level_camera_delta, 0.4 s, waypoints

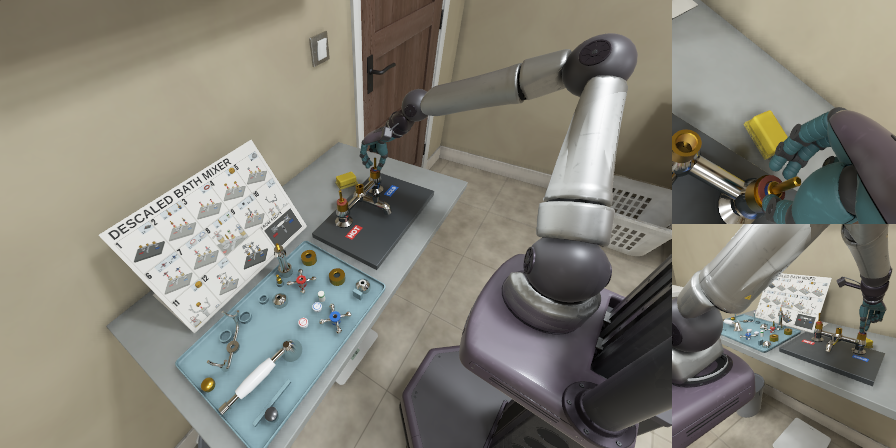R 71 566 816, -1 100 -1, -81 0 59, 20, tips 15 29 124, 24 64 125, 6 64 125, -10 41 66, -22 39 59. Base. Camera 1504, -6 71 71, 100 9 0

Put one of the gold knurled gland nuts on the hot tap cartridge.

R489473484500497500532t500484500i500516500m500516500r500500500l500500500 B500500500
